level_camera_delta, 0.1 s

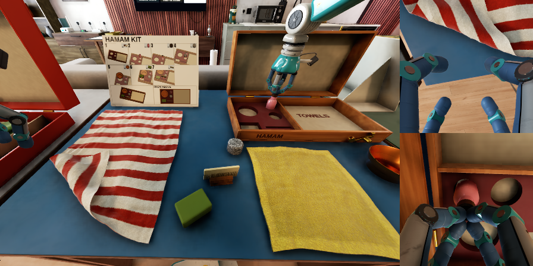R 297 227 499, 0 100 1, -70 1 -72, 5, tips 0 -9 121, 9 0 120, 0 9 120, -9 0 121. L -312 153 130, 0 100 0, 85 0 53, 55, tips 0 34 123, 34 0 123, 0 -34 123, -34 0 123. Base. Head -14 42. Camera 323, 0 67 74, 100 0 0

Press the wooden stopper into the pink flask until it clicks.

R501494500500500500525t500488502i512500502m500512502r487500502 L500500500500500500501t500500500i500500500m500501500r500500500
